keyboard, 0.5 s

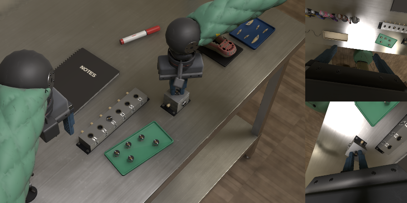R 106 1081 849, 0 100 0, -99 0 -12, 14. L -178 841 515, 0 100 0, 72 0 70, 110. Camera 1147, 3 80 60, 100 -4 0

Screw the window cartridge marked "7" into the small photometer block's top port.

R> a1 e42 z15
